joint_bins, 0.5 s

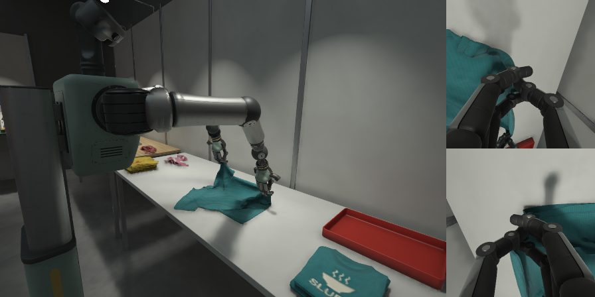R joints 93 16 -127 60 -45 3 -39, 751 -181 83, 36 0 -93, -93 0 -36, 0, tips 0 1 141, 23 -6 142, 0 16 150, -23 -6 141. L joints 103 16 -126 67 -51 6 -35, 749 158 171, 37 -1 -93, 93 -1 37, 0, tips 0 -2 142, 23 8 141, 0 -16 149, -23 7 141. Torso joints 789. Base. Camera -112 -782 533, 66 72 -22, 74 -67 1

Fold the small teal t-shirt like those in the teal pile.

154 151 139 183 100 127 144 0 128 128 128 128 128 128 128 128 128 128 128 128 156 145 140 171 98 136 142 0 128 128 128 128 128 128 128 128 128 128 128 128 128 128 128 128
